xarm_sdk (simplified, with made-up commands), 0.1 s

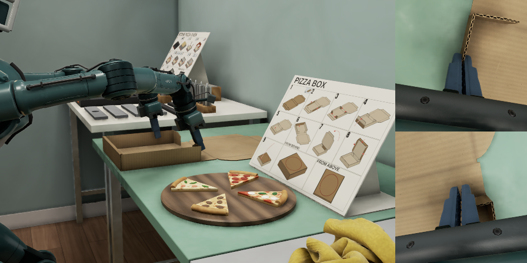R 652 -70 840, 35 0 -94, 0 -100 1, 4. L 576 138 840, 21 0 -98, 1 -100 0, 2. Base. Camera 117 -1331 1198, 38 90 -22, 92 -39 0
right.set_servo_cartesian([652.3, -69.7, 839.8, 179.6, -20.4, 0.4])
right.set_gripper_position(32)
left.set_servo_cartesian([576.2, 137.6, 840.3, 179.9, -12.1, 0.3])
left.set_gripper_position(15)
base.move(0.0, 0.0, 0.0)

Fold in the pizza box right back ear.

right.set_servo_cartesian([624.2, -69.0, 838.7, 179.7, -20.2, 0.4])
right.set_gripper_position(54)
left.set_servo_cartesian([576.2, 137.6, 838.3, 180.4, -12.2, 0.2])
left.set_gripper_position(0)
base.move(0.1, 0.0, 0.0)
